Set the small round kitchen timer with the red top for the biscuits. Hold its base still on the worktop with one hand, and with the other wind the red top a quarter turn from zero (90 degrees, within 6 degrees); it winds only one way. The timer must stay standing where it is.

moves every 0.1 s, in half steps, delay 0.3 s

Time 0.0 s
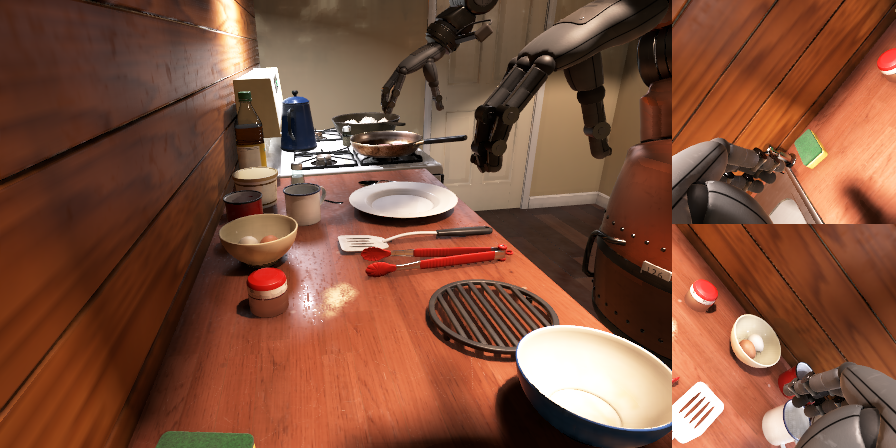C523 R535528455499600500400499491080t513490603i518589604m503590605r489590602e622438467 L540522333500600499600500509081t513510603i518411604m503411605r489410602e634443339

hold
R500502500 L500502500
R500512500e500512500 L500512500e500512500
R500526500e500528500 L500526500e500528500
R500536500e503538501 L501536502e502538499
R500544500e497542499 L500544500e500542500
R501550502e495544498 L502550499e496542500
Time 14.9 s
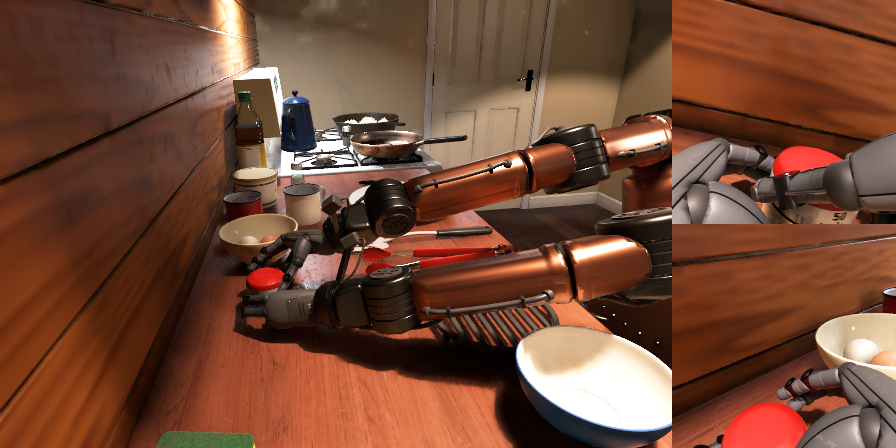C523 R470583395437557448437502578073t513496605i520582606m506582606r491535549e590546414 L470592392457544579589508544055t514494605i520425606m506427605r491464547e587559359

R498494505500478500500
R497498504499470498500r500500501
R496500502499466498500
R497498499500466500500
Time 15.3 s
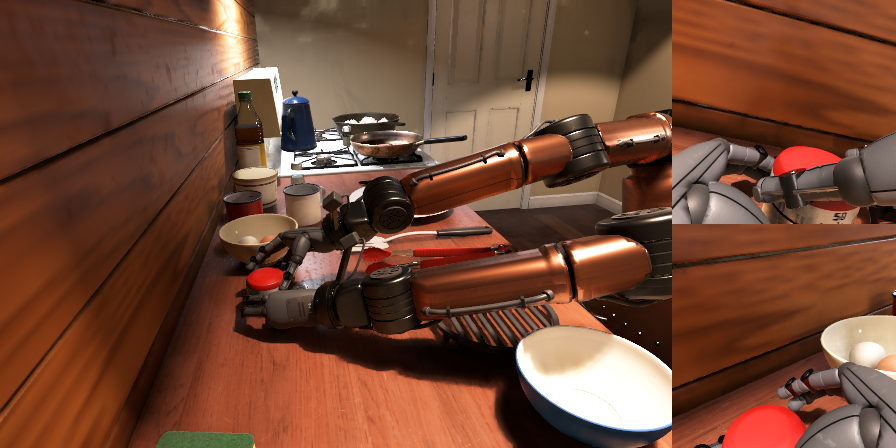C523 R470582395441557443432502573074t513496605i520582606m506583606r492534555e590543415 L470592392457544579589508544055t514494605i520425606m506427605r491464547e587559359

R496496497500466500500
R495496498500464500500
R495498503500468500500
R496504505500474500500
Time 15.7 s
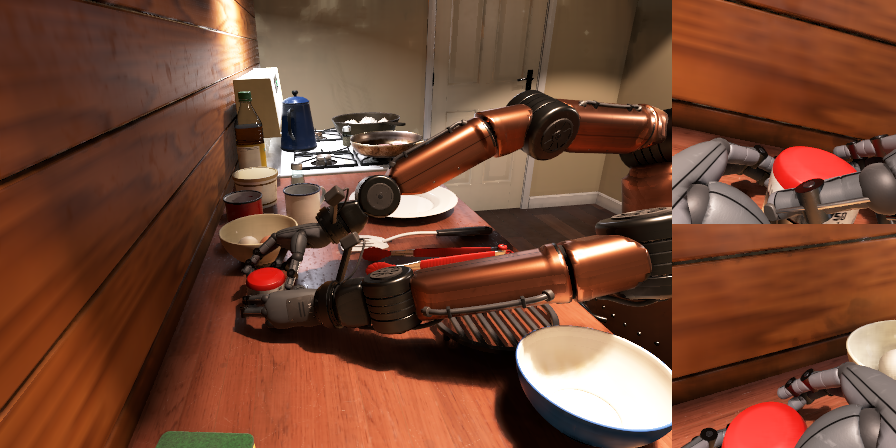C523 R470582395457557431416502554074t513496605i520582606m506583606r492534555e584535430 L470592392457544579589508544055t514494605i520425606m506427605r491464547e587559358

R498506501498484501500 Lt499473495
hold
R500500500500498500500
hold
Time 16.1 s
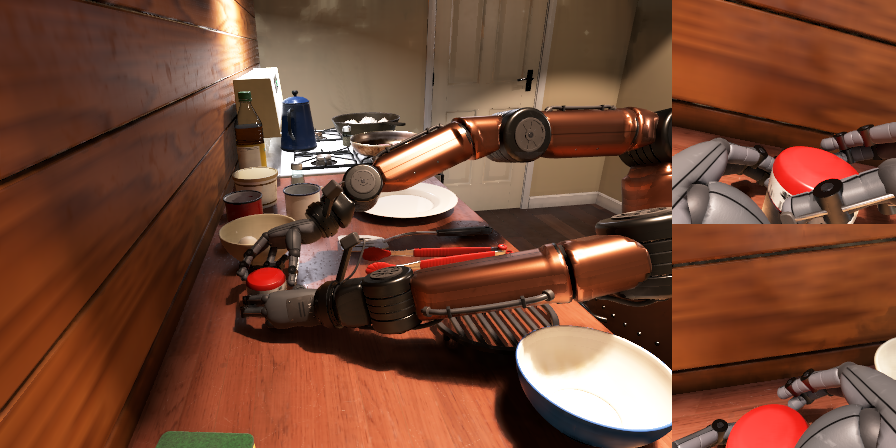C523 R469582395472558423407502536074t513496605i520582606m506583606r492534555e579542442 L470592392457544579589508544055t514494605i520425606m506427605r491464547e587559358

hold
Rt500503500i500496500m500496500
hold
Ri500496500m500496500
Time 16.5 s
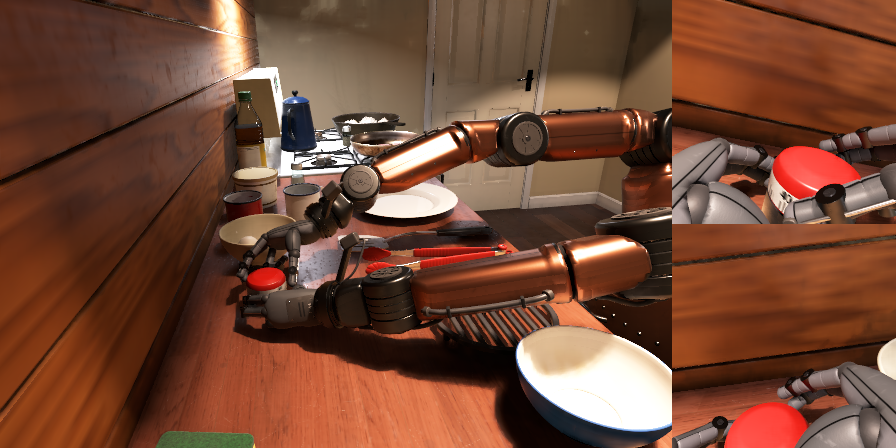C523 R469582395473557423406502534074t513496605i520582606m506583606r492534555e579544443 L470592392457544579589508545055t513493604i520425606m506427605r491464547e587559359

Rt500502500i500497500m500495500
Rt500502500i500497500m500495500
Ri500497500m500495500
Rt500502500i500497500m500500499
Ri500497500m500501500
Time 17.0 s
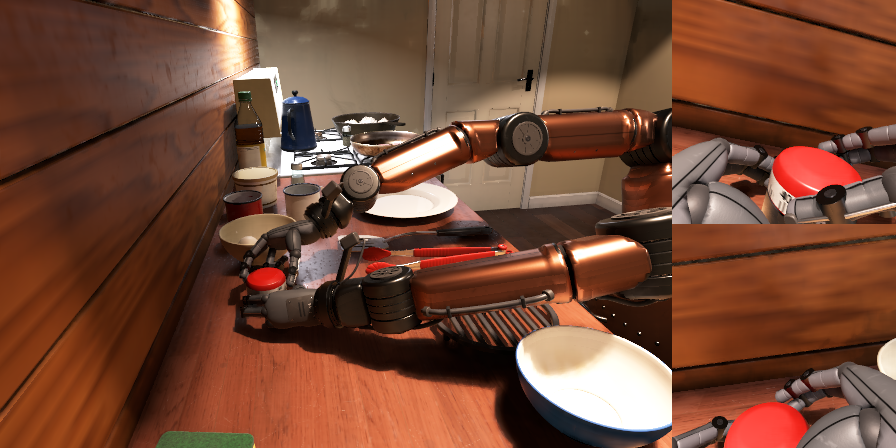C523 R469582395473557423406502534064t513500605i520577606m506577606r492534555e579544443 L470592392457544579589508545055t513493604i520425606m506427605r491464547e587559359

Rt499502500i500497500
Rt499502499i500501500
hold
Rt500502500
Rt500505500i500501500
hold
Rt500502500i499500500m500499500
Rt501508500i499496500m500495499r500500499
Rt501514499i499493500m500492499r500500497
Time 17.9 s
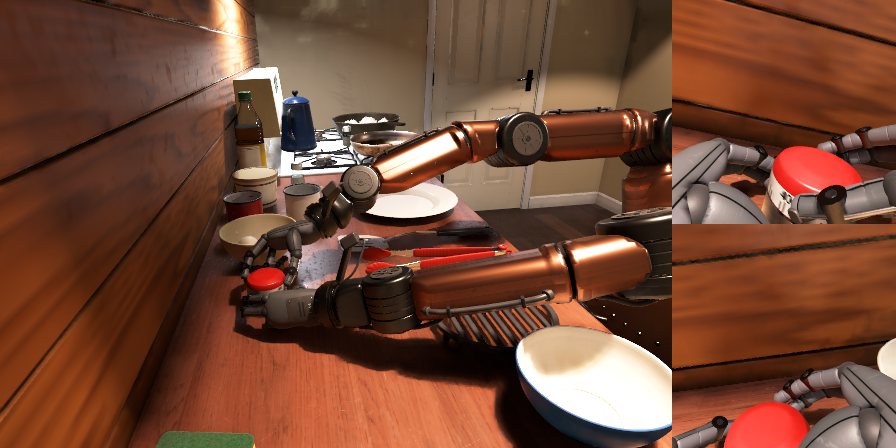C523 R469582395473557423406502534058t512505605i520576606m506577606r492534555e579544443 L470592392457544579589508545055t513493604i520425606m506427605r491464547e587559359

Rt501517499i500492500m500491499
R502500499500504500500t501518498i500491500m500490499
R502500499500510500500t501518498r500500498
R504500498500518500500r500500498
R504502498500524500500r500500498
R504502498500526500500
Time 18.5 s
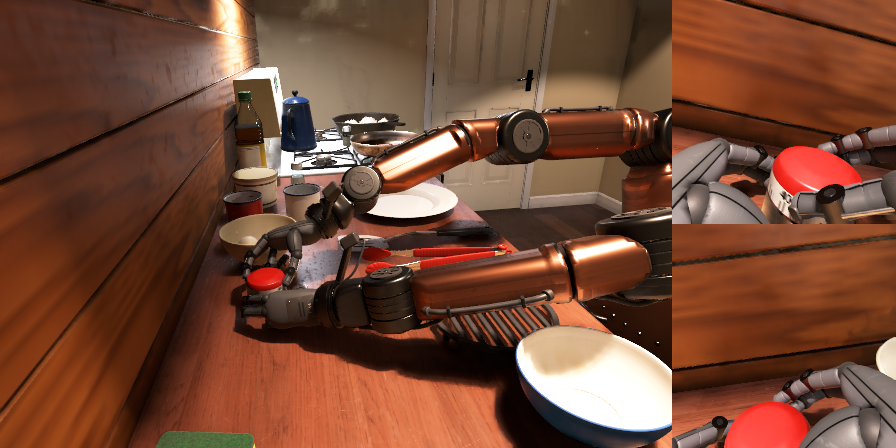C523 R469582395471557423407502536055t512507605i520574606m506576605r492534553e579543443 L470592392457544579589508545055t513493604i520425606m506427605r491464547e587559359

R504504500502528499500r500500498
R504504500501528497500
R503504501499528498500
R503502501500528500500r500501498
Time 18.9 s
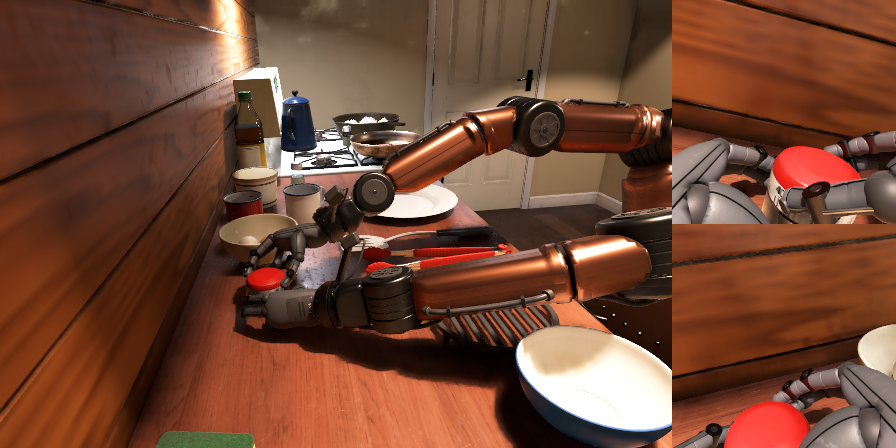C523 R470582395458557429415502552055t513507604i521574606m506575605r492534550e581536436 L470592392457544579589508544055t513493604i520425606m506426605r491464547e587559359

R503500501502528499500
R502500499500526500500
R502498499500520500500
R502498499500514500500r500501499
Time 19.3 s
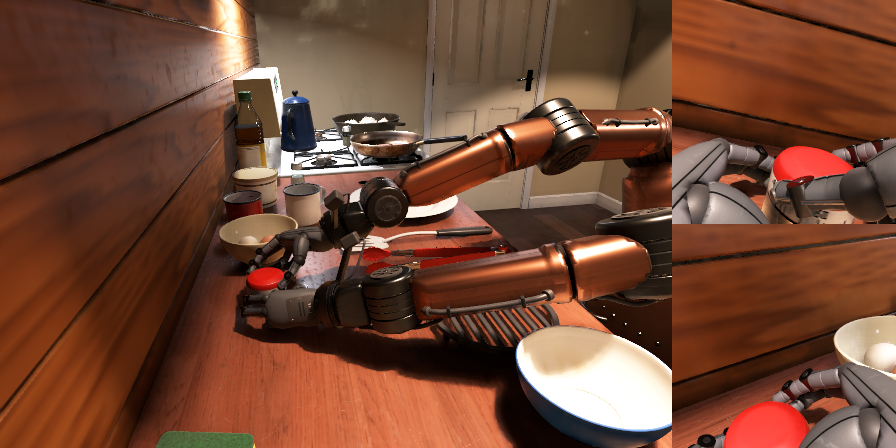C523 R470583395445557439427502568055t513506604i521573606m506575605r492534548e587538421 L470592392457544579589508544055t513493604i520425606m506426605r491464547e587559359

hold
hold
hold
Rt501509500i499496500m500495500
